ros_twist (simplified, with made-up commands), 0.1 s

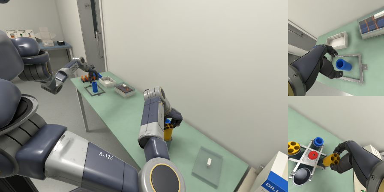R 585 -110 187, 0 -2 -100, 100 1 0, 36, tips 15 20 124, 24 71 125, 6 72 125, -10 43 56, -22 42 51. L 384 729 118, 0 0 -100, -77 -64 0, 62, tips 15 -8 125, 24 -85 125, 6 -85 126, -10 -40 66, -22 -39 60. Base. Camera 212 -481 657, 44 74 -51, 88 -48 5

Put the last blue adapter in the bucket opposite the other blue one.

right_twist: {linear: {x: -0.001, y: -0.003, z: -0.126}, angular: {x: 0.00, y: 0.00, z: 0.00}}
right_gripper: {position: 0.021}
right_thumb: {thumb_x: 0.000, thumb_y: 0.000, thumb_z: 0.000}
right_index: {index_x: 0.000, index_y: 0.000, index_z: 0.000}
right_middle: {middle_x: 0.000, middle_y: 0.000, middle_z: 0.000}
right_ring: {ring_x: 0.000, ring_y: 0.000, ring_z: 0.000}
right_little: {little_x: 0.000, little_y: 0.000, little_z: 0.000}
left_twist: {linear: {x: 0.000, y: 0.000, z: 0.000}, angular: {x: 0.00, y: 0.00, z: 0.00}}
left_gripper: {position: 0.062}
left_thumb: {thumb_x: 0.000, thumb_y: 0.000, thumb_z: 0.000}
left_index: {index_x: 0.000, index_y: 0.000, index_z: 0.000}
left_middle: {middle_x: 0.000, middle_y: 0.000, middle_z: 0.000}
left_ring: {ring_x: 0.000, ring_y: 0.000, ring_z: 0.000}
left_little: {little_x: 0.000, little_y: 0.000, little_z: 0.000}
cmd_vel: {linear: {x: 0.000, y: 0.000}, angular: {z: 0.00}}
